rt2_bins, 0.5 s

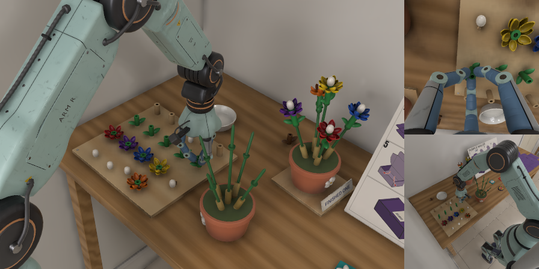R 488 95 827, 0 0 -100, 36 93 0, 7, tips 0 -11 146, 11 6 146, -10 5 146. Base. Camera -164 -546 1658, 55 54 -64, 71 -71 2

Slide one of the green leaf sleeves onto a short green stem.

0 125 118 207 138 137 94 255 128 128 128 128 128 128 128 128 128 128 128 128
